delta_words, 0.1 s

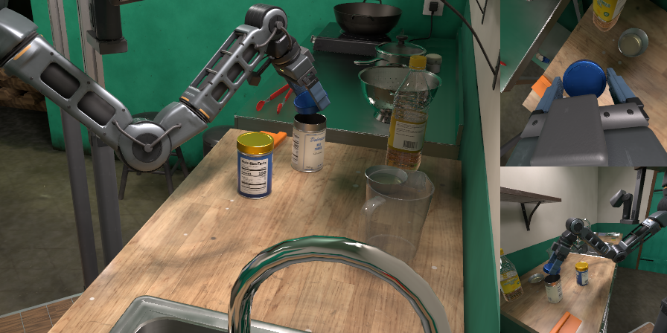R 149 461 1275, 50 82 27, 48 0 -88, 83. Camera 645, 1 45 89, 100 -2 0

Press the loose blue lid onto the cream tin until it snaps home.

R down 5 away 10 tipnear 4 tipleft 7 close 10
